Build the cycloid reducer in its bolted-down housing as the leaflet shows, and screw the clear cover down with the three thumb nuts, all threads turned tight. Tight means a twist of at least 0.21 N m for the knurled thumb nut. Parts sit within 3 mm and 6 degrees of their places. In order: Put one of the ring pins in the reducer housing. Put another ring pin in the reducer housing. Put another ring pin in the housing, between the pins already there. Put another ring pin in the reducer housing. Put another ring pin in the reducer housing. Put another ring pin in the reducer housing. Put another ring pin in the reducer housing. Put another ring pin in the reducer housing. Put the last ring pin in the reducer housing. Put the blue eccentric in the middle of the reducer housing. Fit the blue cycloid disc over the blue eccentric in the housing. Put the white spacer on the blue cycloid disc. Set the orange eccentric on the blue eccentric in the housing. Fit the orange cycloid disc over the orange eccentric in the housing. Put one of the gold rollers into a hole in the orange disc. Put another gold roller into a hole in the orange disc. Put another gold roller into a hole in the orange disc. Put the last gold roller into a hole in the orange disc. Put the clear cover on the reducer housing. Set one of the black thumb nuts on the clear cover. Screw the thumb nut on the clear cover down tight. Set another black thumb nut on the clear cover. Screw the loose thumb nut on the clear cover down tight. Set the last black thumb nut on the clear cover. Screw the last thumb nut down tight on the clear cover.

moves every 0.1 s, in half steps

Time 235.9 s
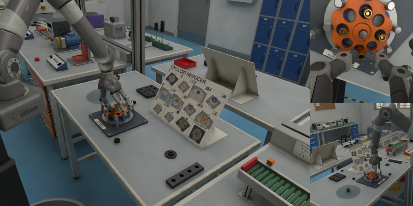C529 R448661519507600495591491459009t500483676i530595676m500515678r470596676e383514517

R500510500
R500510500t500509497m500487495r500499500
Rt500503499m500496499
Rt500499500m500501500r500501500
Rt500498500m500502500r500501500
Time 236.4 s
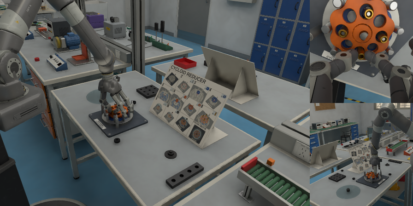C529 R448663519507600495591491459011t500482676i530595676m500516678r470595676e384515518

Rt500497500m500503500
Rt500496500m500503500
hold
hold
hold
hold
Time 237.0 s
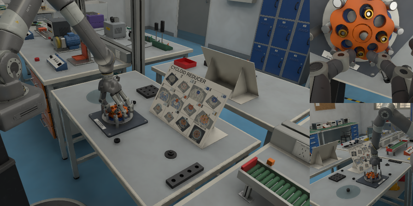C529 R448663519507600495591491459019t500477676i530595676m500520678r470596676e384515518

hold
hold
R500490500m500500499
R500478500
R500462500i500512494m500501500r500512493
R500450500t500496500i500517491m500505500r500520488
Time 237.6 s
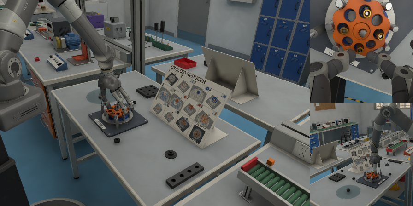C529 R448657520508600495591491459020t500477676i530601674m500520678r470602673e381512516

R497456510498498501500t500491500i500517490m500510500r500520487
R492470523498496501500i500514490r500515489
R483486549498492501500i500511491r500510492
R476496573501488502500i500511491r500507494
R467500596501484502500
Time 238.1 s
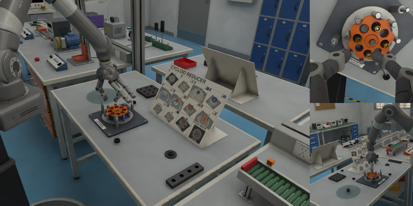C529 R443651532507600496594492466038t500469676i530622659m500529678r470623659e374510515

R460500614501480502500r500502498e460526530
R457500623501480502500e460530530
R457500623501480502500r500501499e469532529
R457500620502480503500e475532527
R457500620502480503500
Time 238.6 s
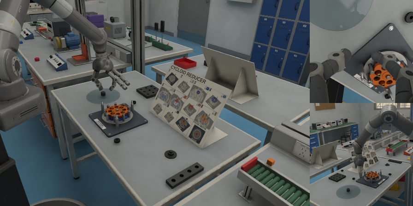C529 R431651565506600497599494484038t500468676i530624657m500530678r470624657e364519524

R458502622504480502500
R461502618504480502500
R465512600502482503500
R473526580501486502500
R482542554503492500500
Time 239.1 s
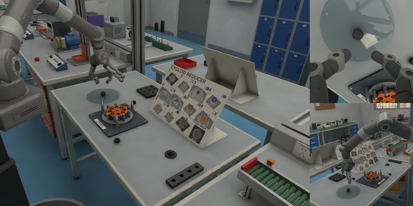C529 R421655593504600498600496500038t500468676i530624657m500530678r470624657e362531532

R489550530503496500500
R498542511
R501528502
R502512499
hold
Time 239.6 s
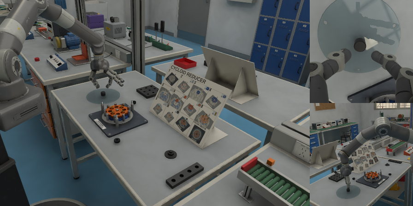C529 R420664595504600499600496501038t500468676i530624657m500530678r470624657e364538535

hold
R500500500
R500502500
R500506500
R500512500
R500524500
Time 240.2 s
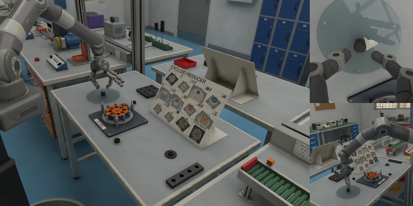C529 R420665595504600500600496501038t500468676i530624657m500530678r470624657e364539536

R500534500
R500540500503500500500
R502538499
R500528497
R499516498
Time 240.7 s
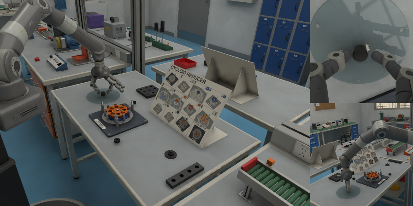C529 R420674595504600500600496501038t500468676i530624657m500530678r470624657e366544538

R500508500
hold
hold
Rt500504500m500497500
Rt500505500m500496500
Rt500505500
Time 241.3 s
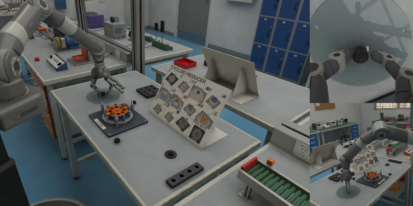C529 R420676595504600501600496501034t500471676i530624657m500528678r470624657e366544538

Rt500505500m500496500
Rt500499500m500496501
Rt500499500m500496501
Rm500495500
Rt500508498i500498502m500491497r500498502
Rt500516495i500493506m500481492r500495505
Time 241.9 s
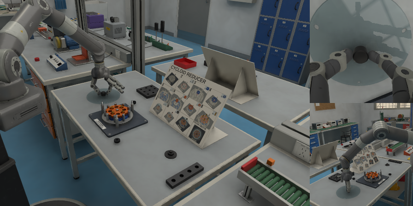C529 R421675595504600501600496501027t500472676i530624657m500522678r470624657e366544538

Rt500521492m500473487r500493506
Ri500492506r500492506
Rt500520493i500492506m500472488r500492506
Ri500492506r500492506
Ri500492505r500492505
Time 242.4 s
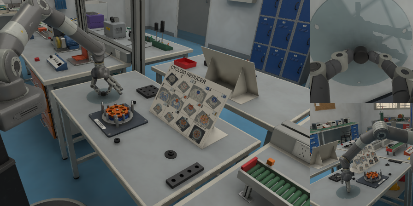C529 R420676595504600501600496501023t500475675i530612667m500521678r470613666e366544538

Ri500492505r500492505
Ri500492505r500492505
Ri500492505r500492505
Ri500494503r500492505
R500496500
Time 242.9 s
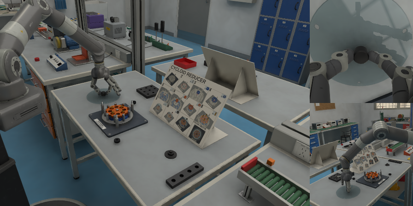C529 R420676595504600501600496501023t500475676i530600674m500521678r470601674e366544538

hold
Ri500497501r500499500
hold
Ri500496501
R499494498r500498501
R499484498
